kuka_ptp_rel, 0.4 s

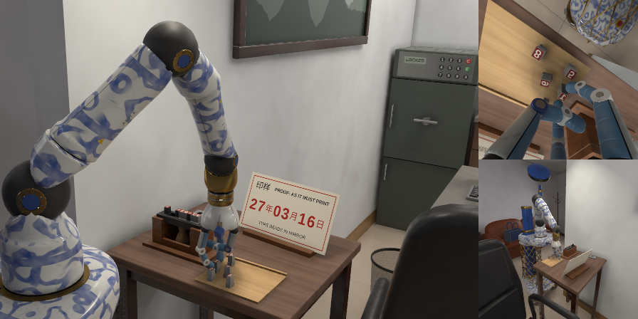R joints 54 38 34 118 -39 34 -79, 424 -173 36, 1 0 -100, 7 100 0, 33, tips 0 29 102, 19 11 148, -20 11 148. Torso joints 533. Base. Camera -551 -672 608, 87 41 -28, 43 -90 3

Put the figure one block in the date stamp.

GRIP(26.6)
SET_index({index_x -3.5, index_y -2.4, index_z 0.0})
SET_middle({middle_x 4.7, middle_y -1.9, middle_z 0.2})
